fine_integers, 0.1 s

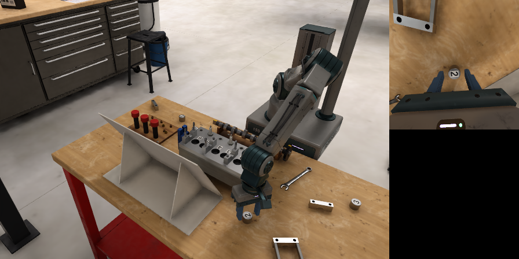R 627 158 36, 0 0 -100, 84 -55 0, 51. Base. Camera 1190 402 783, -63 -52 -58, -64 77 0
62671,15822,3629,-27607,-14979,38,5055,0,0,0

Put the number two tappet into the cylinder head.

62673,15736,3115,-27610,-14981,18,5055,-4,0,-5
